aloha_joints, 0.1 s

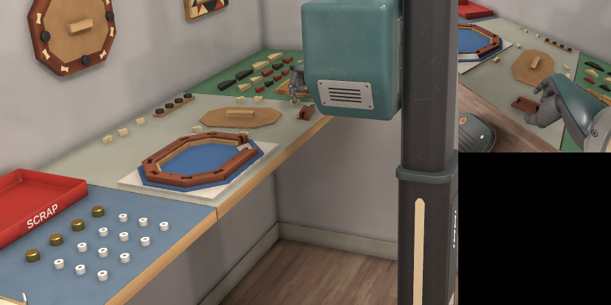R joints 95 117 -111 123 109 -44 -10, 317 -346 47, -9 40 -91, 98 19 -2, 32, tips 15 14 124, 15 79 125, 6 43 74, -10 40 66, -21 39 59. Torso joints 675. Base. Camera -379 1159 577, 50 -78 -38, -86 -50 -9
[1.650, 2.037, -1.938, 2.151, 1.908, -0.762, -0.182, 0.33, 0.015, 0.014, 0.124, 0.015, 0.079, 0.125, 0.006, 0.043, 0.074, -0.010, 0.040, 0.066, -0.021, 0.039, 0.059, 0.675, 0.000, 0.000, 0.000]

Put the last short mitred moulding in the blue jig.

[1.639, 2.022, -1.974, 2.156, 1.890, -0.715, -0.183, 0.33, 0.015, 0.014, 0.124, 0.015, 0.080, 0.125, 0.006, 0.043, 0.074, -0.010, 0.040, 0.066, -0.021, 0.039, 0.059, 0.675, 0.000, 0.000, 0.000]
